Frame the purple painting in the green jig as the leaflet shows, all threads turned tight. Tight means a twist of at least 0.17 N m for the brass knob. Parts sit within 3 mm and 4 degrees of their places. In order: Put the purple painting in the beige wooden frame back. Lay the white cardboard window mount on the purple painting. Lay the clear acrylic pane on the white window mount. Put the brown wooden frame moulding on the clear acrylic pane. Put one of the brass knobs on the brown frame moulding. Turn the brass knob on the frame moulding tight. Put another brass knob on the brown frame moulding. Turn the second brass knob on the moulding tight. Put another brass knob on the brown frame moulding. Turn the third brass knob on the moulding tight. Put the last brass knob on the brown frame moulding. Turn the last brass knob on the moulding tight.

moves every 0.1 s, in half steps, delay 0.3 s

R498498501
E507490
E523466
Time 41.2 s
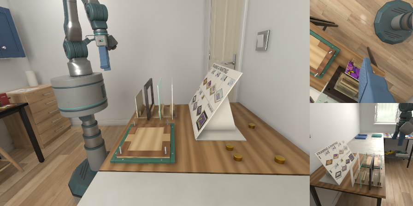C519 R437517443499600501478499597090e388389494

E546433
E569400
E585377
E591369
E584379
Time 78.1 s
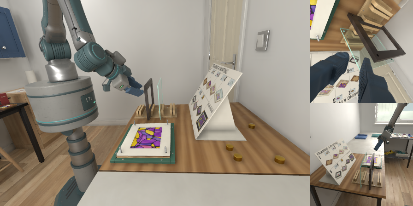C519 R481537419541564565467444576023e416416415

R529476557454444499500
R531480561453444500500
R531484566455444499500
R532488570456444499500
R533494575456442496500
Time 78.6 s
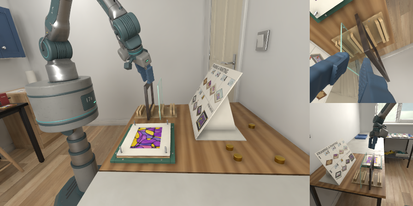C519 R489531433511588546429474566023e421408436

R532498580458442495500
R528502578463448495500
R523504570467456493500
R517504553477468494500
R509502535487480497500
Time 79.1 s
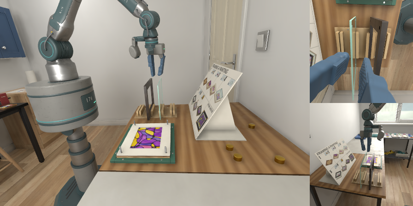C519 R497530452498599512404495527023e426405457

R502500514494490499500
hold
R498498500
hold
hold
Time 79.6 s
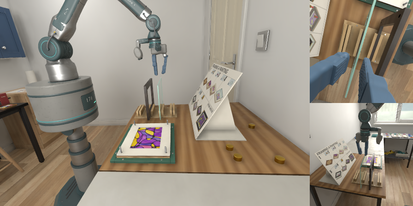C519 R500531460500600499401500510023e427405465

hold
R496498498
R496498496
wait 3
R500516498
R500536496
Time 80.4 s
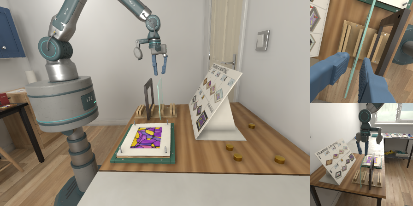C519 R500531460500600500401500511023e427405465

R500554496
R500558496
R502550498
R502536498
R502522500
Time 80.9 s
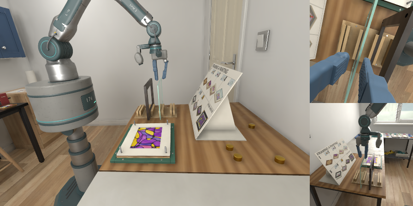C519 R500541459500600500401500511023e432410464

R504512500500500500500
hold
hold
hold
R498496500500500500477
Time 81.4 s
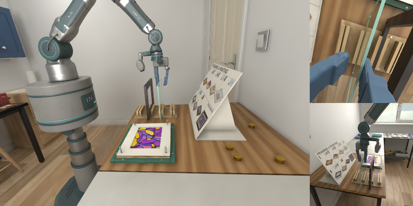C519 R502548459499600500401499511023e436414464

hold
R498498500
hold
hold
hold
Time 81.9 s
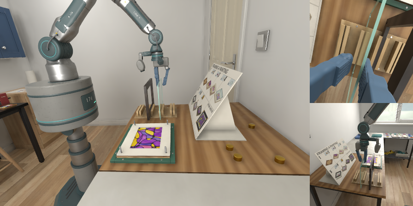C519 R502548459499600500401499511003e436414464

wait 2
R498490500
R498478498
R500460498502502500500
R501446494504506498500
R506438481508516497500
R512440466513528494500
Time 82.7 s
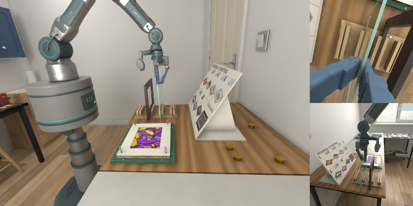C519 R502544459499600500401499511003e434412463

R518450447523542492500
R520464430531552491500
R521472418537560491500
R514480414538562493500
R507486415539560492500
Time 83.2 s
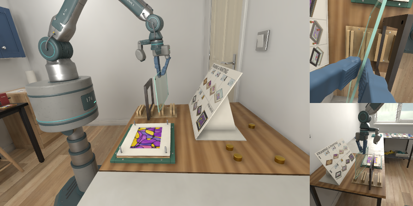C519 R506531449506599515408500539003e428408454

R501492417541558492500
R494498421543558493500
R488504423545558493500
R482510430546556493500
R477514436547556492500
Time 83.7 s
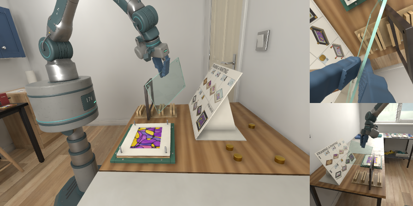C519 R508529427529586541441482579003e425411435

R474518442548554492500
R471522445549554492500
R468526450550554493500
R466530453550554492500
R462532457549554492500
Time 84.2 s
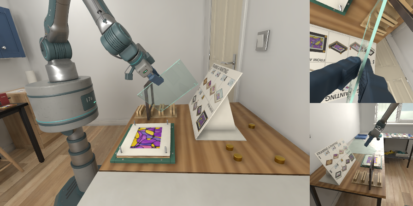C519 R503533410558562552482447583003e420419416

R460534459549554491500
R453538461548554491500
R449542464548554491500
R444546465546556492500
R440550468544556493500
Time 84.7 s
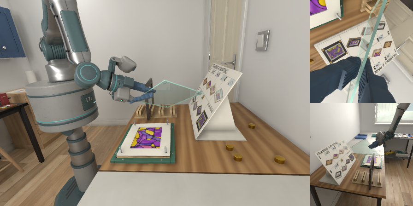C519 R493543398585536537513416553003e416431400

R433554472540554495500
R433556478536550496500
R443552487527540497500
R458544493518528499500
R478530497510514500500
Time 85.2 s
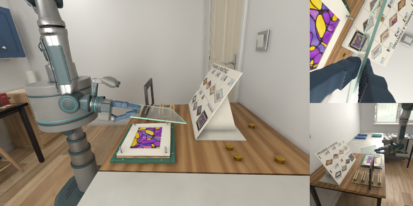C519 R477557389597524501523403508003e413447389

R490518501504506500500
hold
R500498504500500498500
hold
R498496502
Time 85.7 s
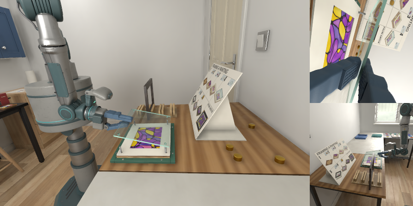C519 R471565388597524490524403496003e414455386

hold
hold
hold
R500496504
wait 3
R496500502
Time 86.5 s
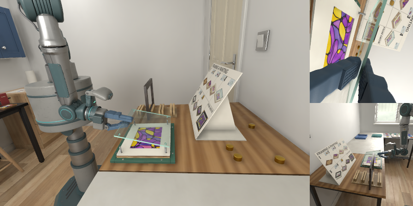C519 R472565388597524490523403496003e414455386

R494506505498500496500
R494510505
R494512505
R496512504
R498512504
R498508502
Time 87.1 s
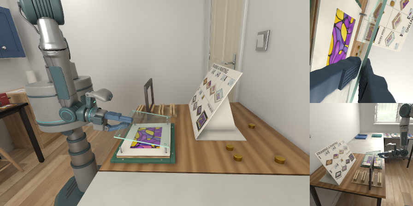C519 R471567388597522490522403497003e414459385

R498506502
hold
hold
hold
R498500502
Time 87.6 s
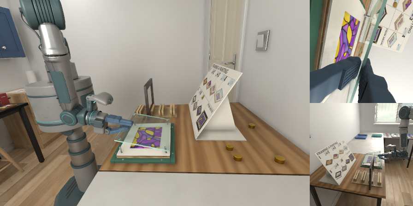C519 R471570389597523490522403497003e415462384

R498504502500500498500
R496510502500500496500
R496512502499500494500
R496510502
R498506502500500498510
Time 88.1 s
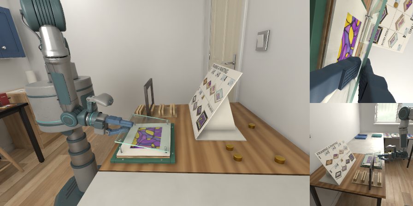C519 R471572389597522490522402497003e415464384

R498502502500500500508
hold
hold
hold
R494498503
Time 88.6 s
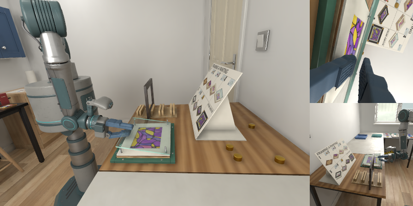C519 R471574389597520490520402497016e415467383

R490498503
R484498504
R480496504500500500506
R478496502
R476498503500500500507
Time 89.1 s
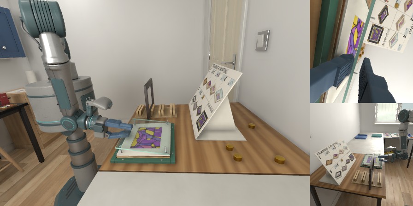C519 R469574389597520490520402497015e414468382

R476500505
R470498505
R460484504
R449472508
R449468508
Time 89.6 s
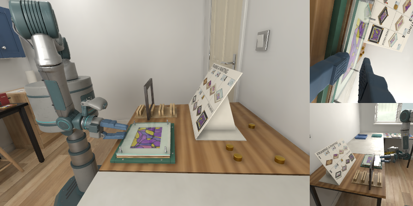C519 R463574389597520490520402497023e409468379

R458472506
R478482502
R492492503
hold
hold
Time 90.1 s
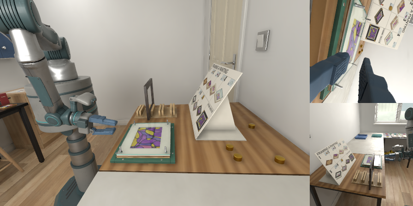C519 R453568390597520490520402497023e398463375

R505486510496492498500
R514474519494484499500
R525454534488470499500
R533440550484456501503
R535430566476442502500
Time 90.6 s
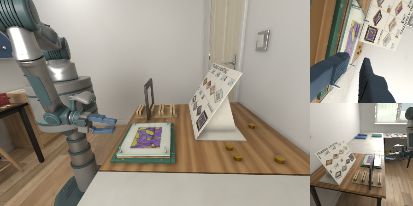C519 R454566392598520495520402500023e398461376

R533428577472436503500
R528432581469434504500
R521440583467432504500
R514448582463432504500
R508454579462434504500
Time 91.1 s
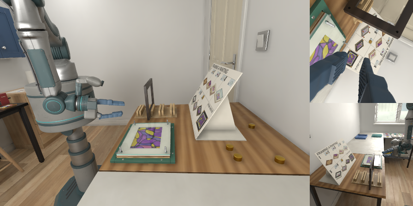C519 R463550409590525537515405529026e403439387

R506460576462436504500
R505466571460438503503
R503468565458438502500
R503472561459438502500
R503474556458440501500
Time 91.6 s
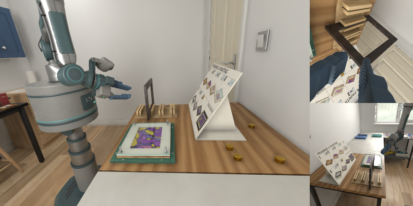C519 R466539428557547568491422561026e410418407

R506478550457440499500
R508478546456442498500
R512480544454442498500
R515482542456442495500
R518484541455442493500
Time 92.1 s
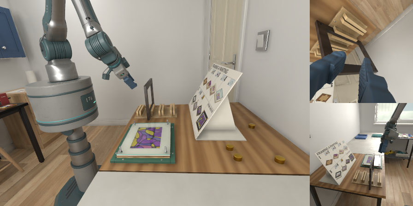C519 R467533442519573565453449572029e414405430

R525486540455444492500
R527486539455444491500
R532492538458444489500
R535496539458444488500
R537502539462448489500
